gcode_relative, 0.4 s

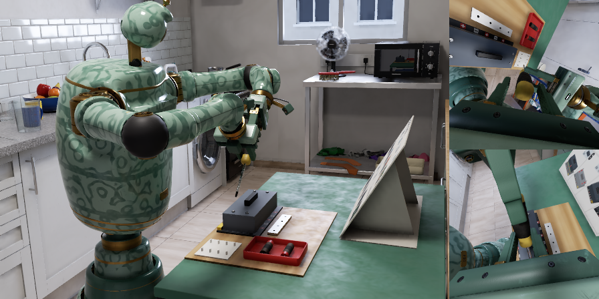R 421 -28 209, 7 68 -73, 99 -12 -1, 27. L 424 14 242, -7 -70 -71, 8 -71 70, 56. Base. Camera 768 -1375 568, -28 93 -24, 96 28 -3

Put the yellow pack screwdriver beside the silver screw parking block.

T1 G91 G1 X0.0 Y0.0 Z0.0 A0.0 B0.0 C0.0 S0.0
T2 G91 G1 X0.3 Y80.8 Z49.5 A-0.1 B-0.2 C0.2 S56.0
